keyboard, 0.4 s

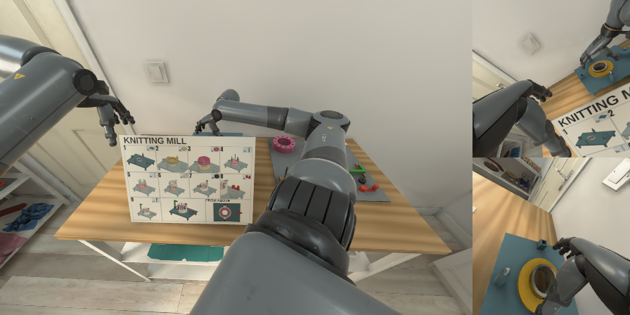R -127 436 638, 0 100 3, -85 -2 53, 96, tips 17 -24 116, 30 118 116, 6 119 118, -19 118 114. L -347 256 406, -1 100 0, 15 0 -99, 96, tips 17 13 122, 29 -106 123, 6 -107 125, -18 -107 121. Base. Head -58 42. Camera 1339, 0 67 74, 100 0 0

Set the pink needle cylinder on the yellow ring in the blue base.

R> d78 r13 s6
